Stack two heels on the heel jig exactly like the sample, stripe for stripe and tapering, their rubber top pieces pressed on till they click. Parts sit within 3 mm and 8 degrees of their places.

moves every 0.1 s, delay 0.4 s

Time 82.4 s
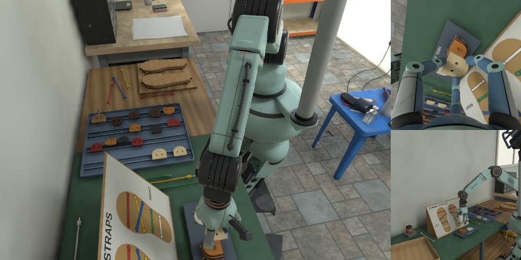C544 R514668325500600500402500482043t500471647i526515646m475515646e536558395

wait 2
R500506500499500499500
R499511500498501498500
R499515500
R500516500
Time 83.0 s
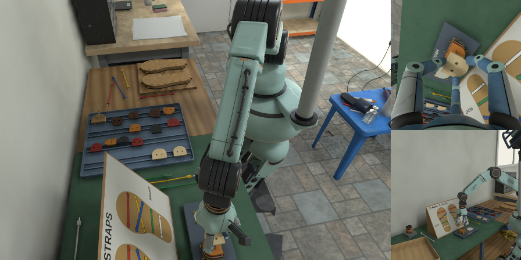C544 R514670325500600500402500482043t500471647i526515646m475515646e536559394

R500513500
R500509500
R500508500
R500509500
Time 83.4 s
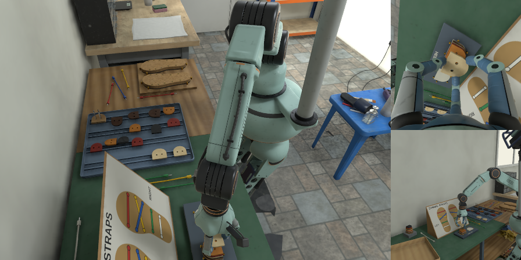C544 R514675325502600498402501483043t500471647i526515646m475515646e534562393

R500510500
R500511500
R500510500
R499507500t500516494i482488492m518489493
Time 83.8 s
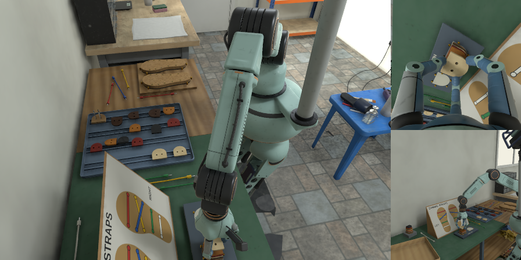C544 R514679325502600498402501483043t500471647i526515646m475515646e534564392

Rt500506498i494496498m506496498
Rt500499500i501500500m499501500
Rt500497500i503501500m498501500
Rt500495500i504502500m496502500
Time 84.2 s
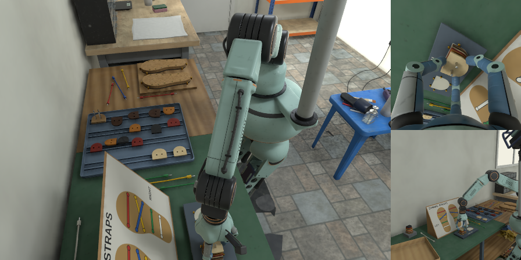C544 R514684325502600498402501483043t500471647i526515646m475515646e533566391

Rt500492500i506504500m494504500
Rt500494500i504503500m495503500
Rt500497500i502501500
Rm499500500
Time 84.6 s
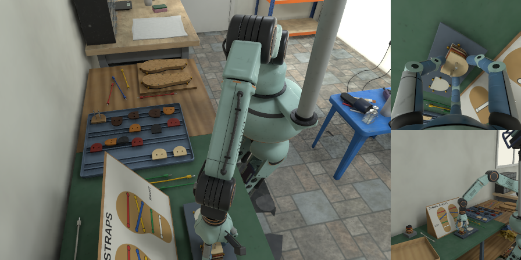C544 R514684325502600498402501483049t500468647i529516647m472516647e533566391

Rt500501500
hold
hold
R501494500
